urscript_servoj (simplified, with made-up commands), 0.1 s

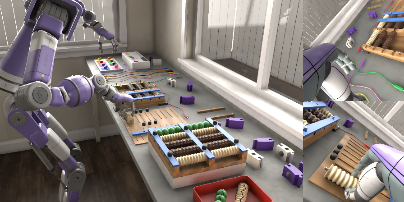R joints -7 38 -20 131 -14 -53 50, 325 -198 24, 17 0 -98, 98 0 17, 13, tips 15 27 124, 16 65 125, 7 44 71, -10 40 63. L joints 58 107 -63 126 96 -25 -14, 350 358 196, 0 0 -100, -86 51 0, 61, tips 15 -9 124, 21 -85 125, 4 -85 125, -12 -85 122. Torso joints 467. Base. Camera 41 -1385 611, 29 87 -39, 95 -32 -1
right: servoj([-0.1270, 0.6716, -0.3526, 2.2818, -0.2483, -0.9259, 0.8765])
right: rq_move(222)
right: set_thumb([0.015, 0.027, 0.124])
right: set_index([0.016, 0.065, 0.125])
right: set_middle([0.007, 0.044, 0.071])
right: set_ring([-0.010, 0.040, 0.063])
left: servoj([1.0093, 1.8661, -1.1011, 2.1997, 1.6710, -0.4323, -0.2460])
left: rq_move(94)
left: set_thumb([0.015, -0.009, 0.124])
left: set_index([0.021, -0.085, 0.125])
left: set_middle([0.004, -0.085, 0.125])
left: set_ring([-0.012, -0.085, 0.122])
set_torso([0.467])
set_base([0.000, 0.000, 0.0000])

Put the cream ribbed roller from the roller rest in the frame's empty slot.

right: servoj([-0.1053, 0.7010, -0.3340, 2.3781, -0.1867, -1.0258, 0.8491])
right: rq_move(255)
right: set_thumb([0.016, 0.044, 0.119])
right: set_index([0.018, 0.049, 0.120])
right: set_middle([0.007, 0.044, 0.069])
right: set_ring([-0.010, 0.040, 0.060])
left: rq_move(93)
left: set_ring([-0.012, -0.084, 0.122])
